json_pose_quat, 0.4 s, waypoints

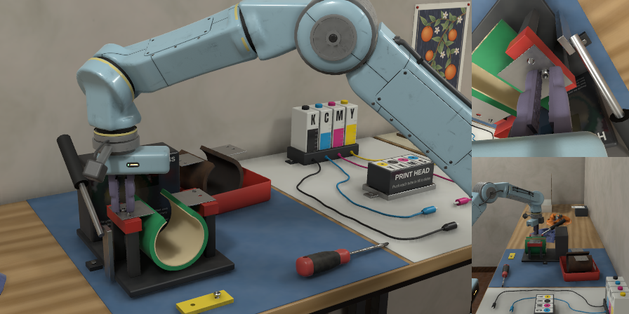R 473 463 125, 0 0 -100, 43 90 0, 10. Camera -409 760 497, 83 -47 -31, -49 -87 0
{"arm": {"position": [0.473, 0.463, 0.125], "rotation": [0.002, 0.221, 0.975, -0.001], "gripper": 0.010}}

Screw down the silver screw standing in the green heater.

{"arm": {"position": [0.475, 0.459, 0.125], "rotation": [0.001, 0.630, 0.776, -0.002], "gripper": 0.000}}
